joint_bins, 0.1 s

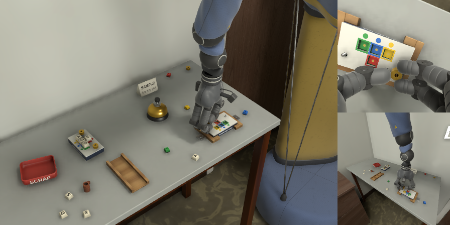R joints 116 34 138 130 26 -15 167, 292 -610 24, -1 0 -100, 76 -65 -1, 5, tips 0 -16 159, 15 14 160, -15 11 159. Torso joints 785. Camera 1293 -825 919, -77 7 -64, 9 100 0

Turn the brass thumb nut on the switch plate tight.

127 127 127 128 130 128 110 24 128 128 128 128 128 128 128 128 128 128
